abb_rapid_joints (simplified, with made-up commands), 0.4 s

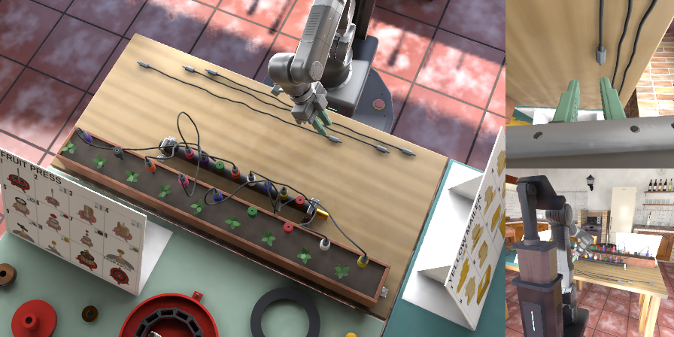R joints -1 3 102 36 70 81, 390 76 86, 13 56 -82, -99 6 -11, 24. Torso joints 216. Base. Camera 1107 189 1519, -34 -16 -92, -36 93 -3
MoveAbsJ [-0.9,3.5,101.7,36.3,69.7,81.1], v10, fine, tool0;
g_MoveTo 24.4;
Set_torso [216.5];
Set_base [0.0,0.0,0.0];

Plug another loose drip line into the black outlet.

MoveAbsJ [6.9,8.4,107.1,48.5,69.2,73.5], v150, fine, tool0;
